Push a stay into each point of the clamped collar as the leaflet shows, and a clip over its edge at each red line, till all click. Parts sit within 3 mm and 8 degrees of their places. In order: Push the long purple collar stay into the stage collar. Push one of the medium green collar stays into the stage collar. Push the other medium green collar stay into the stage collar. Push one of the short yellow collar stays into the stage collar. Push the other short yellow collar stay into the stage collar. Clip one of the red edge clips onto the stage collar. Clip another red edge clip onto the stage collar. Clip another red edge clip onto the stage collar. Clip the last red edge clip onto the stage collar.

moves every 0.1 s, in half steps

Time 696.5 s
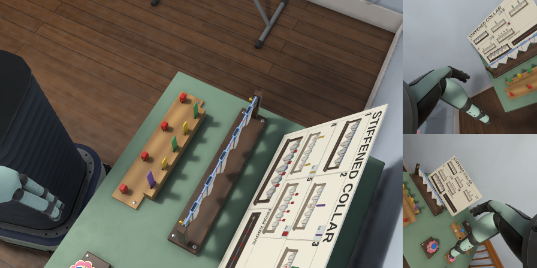C562 R442631295500600500598500479081t513490603i518589604m503590605e356605265 L480643405500600500402500521081t513510603i518411604m503410605e440626477

R497496500 L497498500
B500500495
B500500481
R497498500 L497496500 B500500463
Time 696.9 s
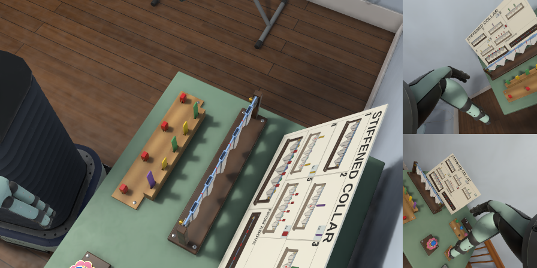C562 R440630293500600500597500476081t513490603i518589604m503590605e352605265 L480643401500600500403500524081t513510603i518411604m503410605e442626475

B500500450
B500500442
B500500440
B500500445
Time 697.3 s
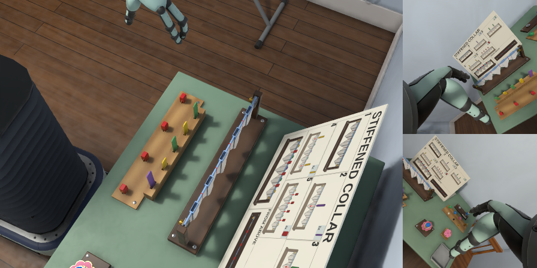C562 R420631276500600500591500459081t513490603i518589604m503590605e331605265 L480643375500600500409500541081t513510603i518411604m503410605e455626457

B500500456
B500500471
hold
hold
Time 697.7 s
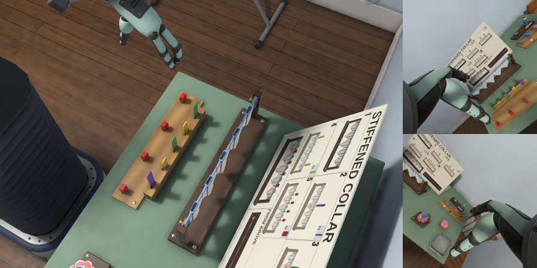C562 R411631271500600500588500452081t513490603i518589604m503590605e320605267 L478643365500600500412500548081t513510603i518411604m503410605e460626447

hold
hold
hold
hold
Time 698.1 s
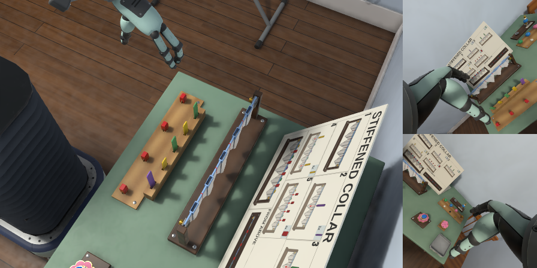C562 R412631271500600500588500452081t513490603i518589604m503590605e320605267 L479643366500600500412500548081t513510603i518411604m503410605e460626447

hold
Li499500500m500508500
Li497500500m500529494
Li496500500m501547476
Li496500500m502543464
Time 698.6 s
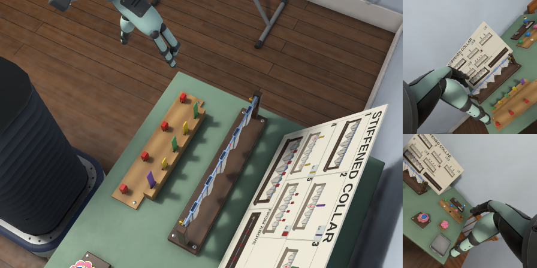C562 R412631271500600500588500452081t513490603i518589604m503590605e320605267 L479643366500600500412500548073t513510603i515411604m503439599e460626447

Lm502524467
hold
Lm500502492
Lm500501495
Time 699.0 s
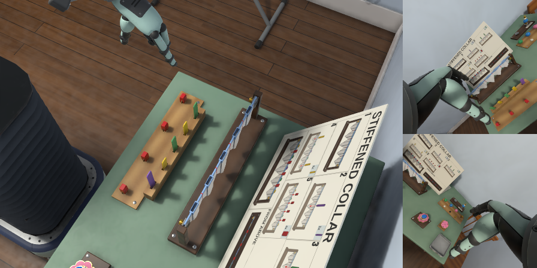C562 R412631271500600500588500452081t513490603i518589604m503590605e320605267 L479643366500600500412500548060t513510603i513412604m505463567e460626447

L498502499t500497501i500504501
L495516487498498499500t500491501i500510501
L493536471t500489501i500512501
L492558453500496497500t500488500i500509499
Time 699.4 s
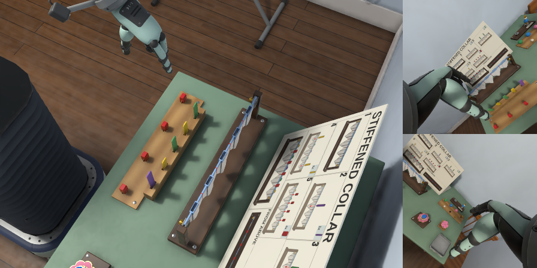C562 R412630271500600500588500452081t513490603i518589604m503590605e320605267 L478647362500600499412500547047t513503605i513422606m505464563e461628444

L491574440498494496500t500489500i500508499
L489580436496494495500t500488500i500510500
L488582438496494495500t500487500i500513500
L488580438496494495500t500489500i500512500
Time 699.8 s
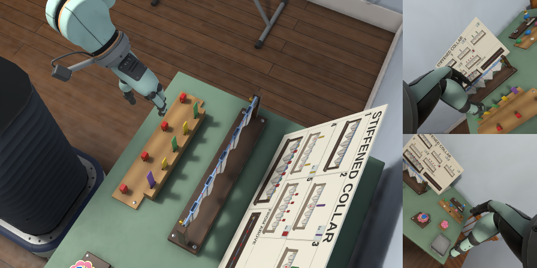C562 R412631271500600500588500452081t513490603i518589604m503590605e320605267 L476665348503600498410504543028t513489605i513434606m505464563e464636432

L489580439496494495500t500490500i500511500
L491580447498494496500t500492500i500505500e501558442
L491578457497496498500t500501500
L493576471497496498500t500490498i501513497m500500498
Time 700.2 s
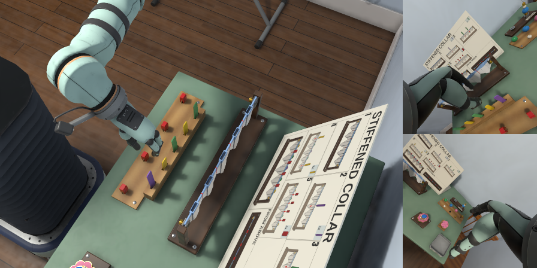C562 R412631271500600500588500452081t513490603i518589604m503590605e320605267 L474683336505600497408506539014t513480605i513443606m505464563e465647420

L495570482t500497500i500502500m500499500
L497562493t501491498i501508498m500500499
L498552499t500501501i499495501m500500501
L499542502498500499500
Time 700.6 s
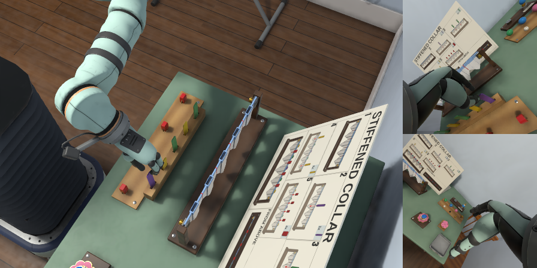C562 R412631271500600500588500452081t513490603i518589604m503590605e320605267 L474698333506600497408507538005t513474604i514450604m505464562e464656417

L499528504
L498512503
L499500502
hold
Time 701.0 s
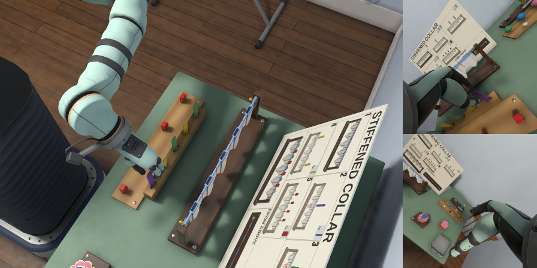C562 R412631271500600500588500452081t513490603i518589604m503590605e320605267 L474702333507600496408508538010t513477605i513445605m505464563e464658418

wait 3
L498496503
L497494505
hold
hold
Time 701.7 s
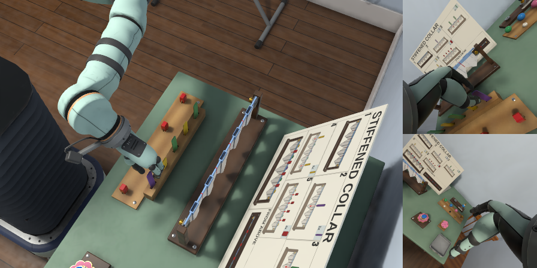C562 R412631271500600500588500452081t513490603i518589604m503590605e320605267 L474701333507600496408508538010t513477605i513445605m505464563e464658418

L500498503t500497500i500501500
L503500502t500493500i500505500
hold
Lt500494499i501505500
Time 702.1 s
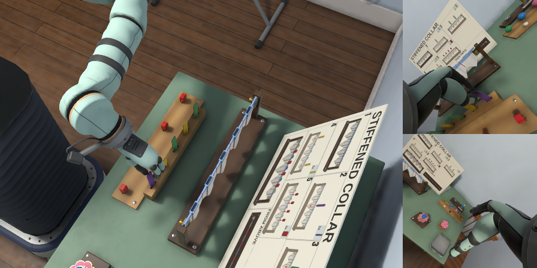C562 R412631271500600500588500452081t513490603i518589604m503590605e320605267 L474702333507600496408508538002t513471605i513449605m505464563e464658418

Lt500494499i501505500
Lt500495500i501505500
Li500505500
Lt500496500i500505500
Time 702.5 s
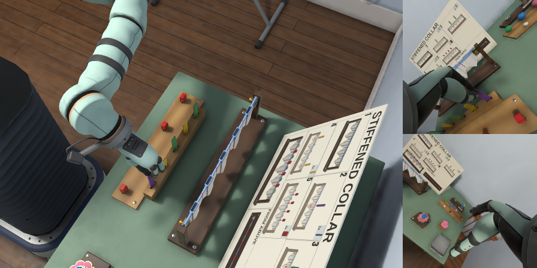C562 R412631271500600500588500452081t513490603i518589604m503590605e320605267 L474702333507600496408508538000t513467605i514454606m505464563e464658418

Lt500498499i500503499
L499494502t500494497i501506497m500500498
L499478502t501492497i502508497m500500497
L498458503t501492497i501507497
